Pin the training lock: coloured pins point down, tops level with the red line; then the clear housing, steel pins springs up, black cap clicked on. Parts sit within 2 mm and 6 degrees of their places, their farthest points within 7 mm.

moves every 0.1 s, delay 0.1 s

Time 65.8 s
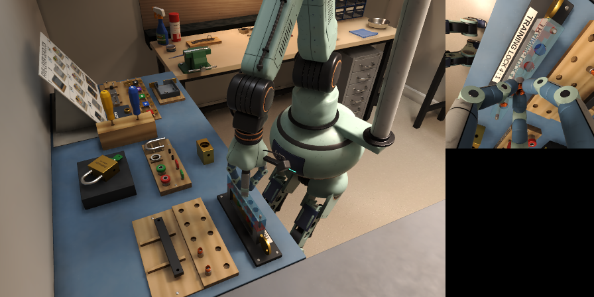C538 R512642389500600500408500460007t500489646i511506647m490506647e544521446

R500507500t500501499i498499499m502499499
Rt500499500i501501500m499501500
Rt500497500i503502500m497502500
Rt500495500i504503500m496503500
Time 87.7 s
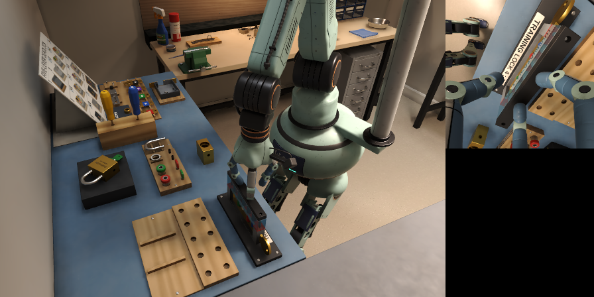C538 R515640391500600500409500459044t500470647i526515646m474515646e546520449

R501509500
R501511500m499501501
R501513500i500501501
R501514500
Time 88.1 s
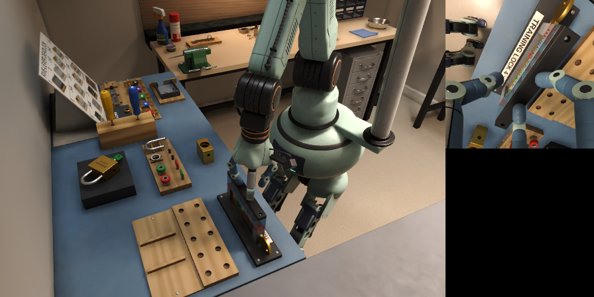C538 R515641390498600499409498459044t500470647i526514645m473514645e546520448

R501515500i501501502
Ri501502503m500502503
hold
Ri501503504m501503504
hold
R502511501m501503504
R502506501i502504504m501504504
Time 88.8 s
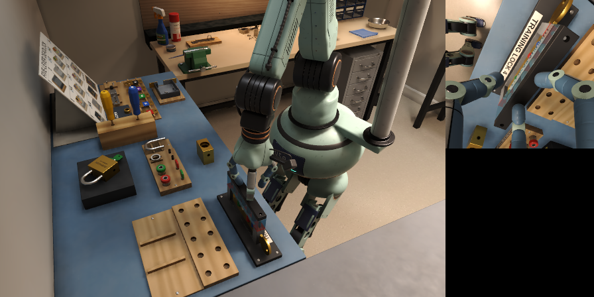C538 R515641390498600499409497459044t500470647i526514645m473514645e546520448

R501501500
R501497500m500503503
R499495499
R496495498i501500500m499500500
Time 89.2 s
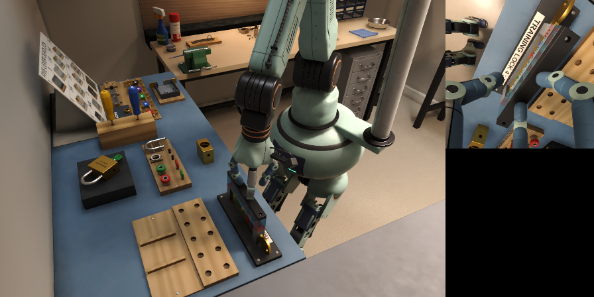C538 R515640391499600500409499459046t500470647i527517649m474517649e546520449

R492497497i499498498m500498498
R487500495m500498497
R487502494
R492505496
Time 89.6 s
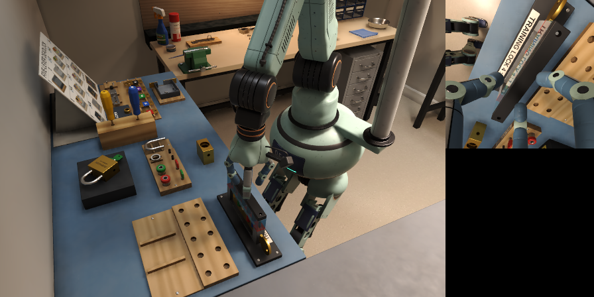C538 R511639389500600500409500459045t500470647i526516647m474516647e544521447

R498509498
R501513500
R501511500
R500506500
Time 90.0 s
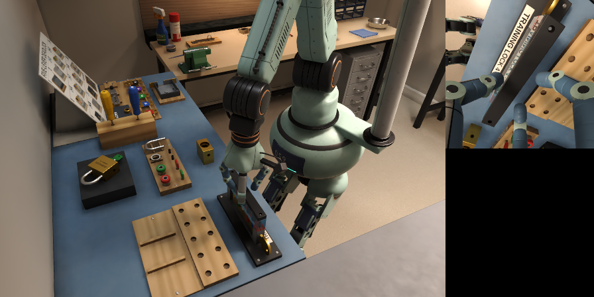C538 R510642388500600500409500459045t500470647i526515647m474516646e543522445

hold
hold
Rt500511500i490494499m510494500
Rt500503499i495497498m503497499
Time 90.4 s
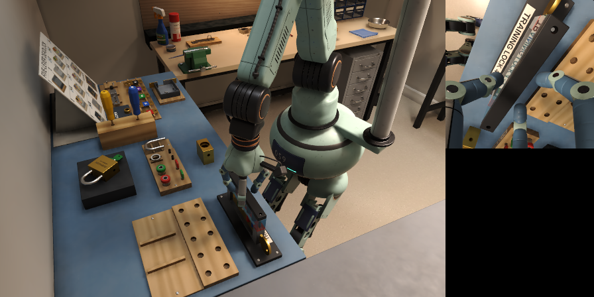C538 R510644388500600500409500459045t500470647i526515647m474516646e542523445

Rt500504500i496497500m503498500
R500500500t500500499i496498500m504497500
Ri497498501m503498501
Ri497498500m504498500
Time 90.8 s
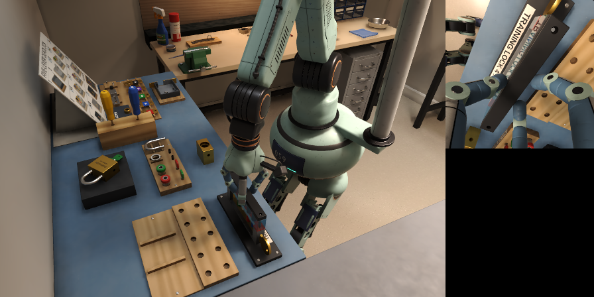C538 R510644388500600500409500459031t500474647i519511647m480511647e542522445

Rt500503499i498498498m502499498
Rt500507498i494496496m506497496
R500499500i494496497
R500498500m504497498
Rm502497499
Rt500506498
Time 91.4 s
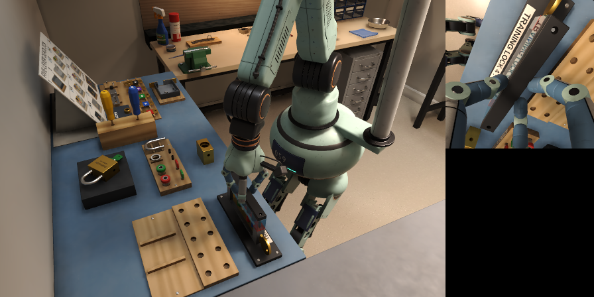C538 R510644388500600500409500459024t500475646i515510645m485510644e542522445

Rt500507498
Ri497496498
hold
Rt500503499i499498499m501498500
Rt500500499i499500500m500499500
Rt500498500i502501500m498501500
Rt500496500i504502500m496502500
Rt500494500i510505500m492504500
Rt500496500i509504501m492504501
Rt500499500m494503501
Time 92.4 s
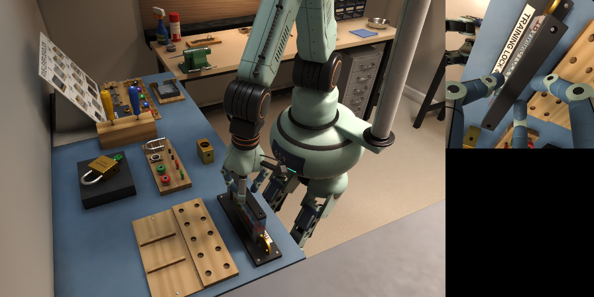C538 R510643388500600500409500459037t500470647i521513645m479513645e543522445

Ri503501501m496502501
R500498500
R499495500i501500500
R499491500
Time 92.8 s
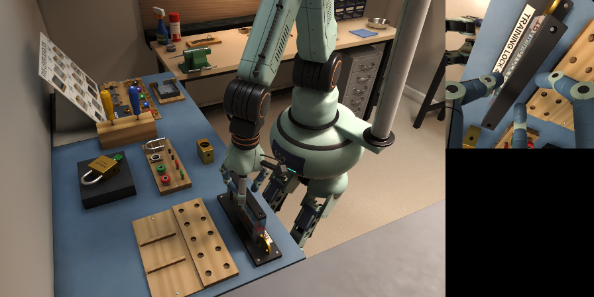C538 R510642388500600500409500459044t500470647i525515647m475515646e543522445

R499487500
R502479501499500501500
R507470503498500504500
R513468506497500508500
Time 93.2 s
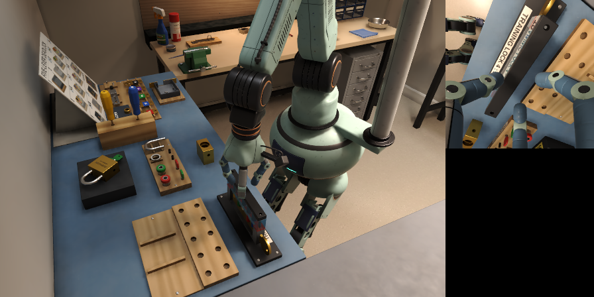C538 R510635388498600499409498459044t500470647i526515646m474515646e545520448

R518473508495500511500
R522479509495500513500
R521483509495500513500
R517487508495500511500
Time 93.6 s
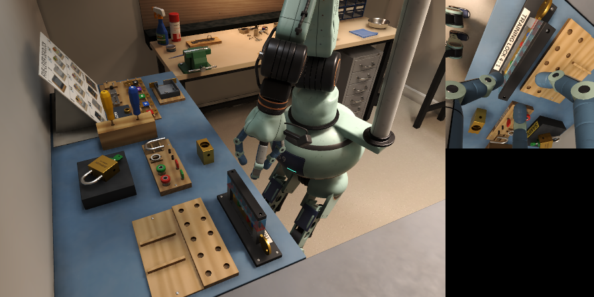C538 R519623392479597491411477460044t500470647i526515646m474515646e557514466

R512491505496500507500
R507495503498500504500
hold
hold
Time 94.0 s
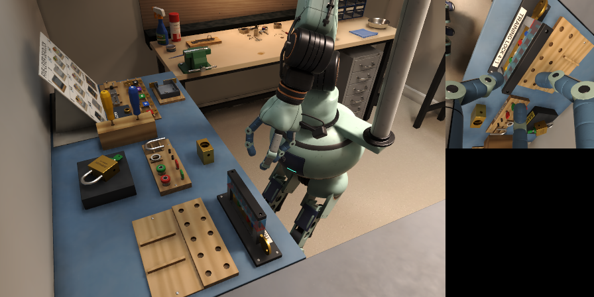C538 R522620394472595487413469461044t500470647i526515646m474515646e559513472

hold
hold
hold
hold
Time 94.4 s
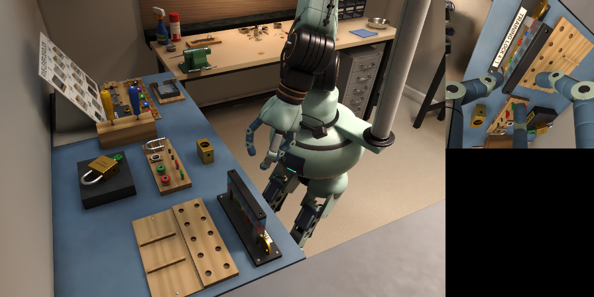C538 R522621394472595487413469461044t500470647i526515646m474515646e559513472

hold
hold
hold
hold
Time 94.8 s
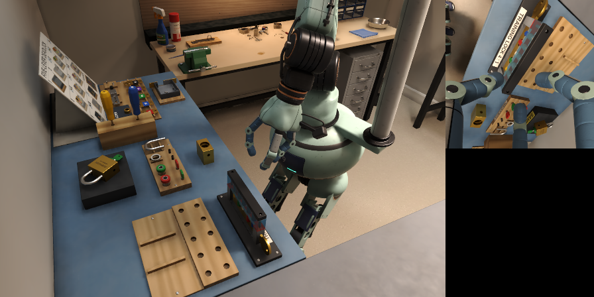C538 R522621394472595487413469461044t500470647i526515646m474515646e559513472

done
